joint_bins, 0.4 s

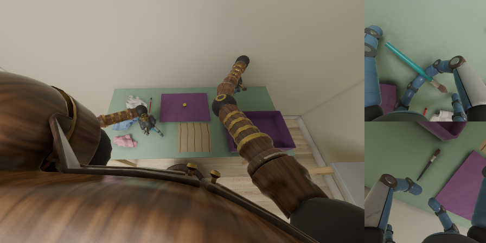R joints -31 60 69 50 -54 -86 -108, 848 -141 989, 0 0 -100, -6 100 0, 26, tips 0 -23 163, 146 0 157, 0 23 163, -146 0 157. L joints 91 59 -131 109 44 -69 22, 419 403 822, 0 0 -100, -96 28 0, 7, tips 0 13 162, 121 0 174, 0 -14 162, -121 0 174. Torso joints 561. Base. Head 17 63. Camera 98 22 1785, 43 13 -89, 29 -96 0

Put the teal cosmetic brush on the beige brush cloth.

128 128 128 128 128 128 128 34 128 128 128 128 128 128 128 128 128 128 128 128 129 123 128 134 123 120 142 0 128 128 128 128 128 128 128 128 128 128 128 128 128 128 128 128 128 128
